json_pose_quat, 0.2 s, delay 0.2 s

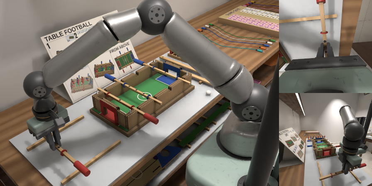R 462 429 85, 1 0 -100, 2 100 0, 9. Base. Camera -188 711 715, 57 -59 -57, -74 -67 -4
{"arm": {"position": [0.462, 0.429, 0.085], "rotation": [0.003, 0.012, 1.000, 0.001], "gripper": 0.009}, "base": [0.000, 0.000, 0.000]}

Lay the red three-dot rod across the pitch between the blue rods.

{"arm": {"position": [0.458, 0.329, 0.127], "rotation": [0.002, 0.012, 1.000, 0.000], "gripper": 0.000}}
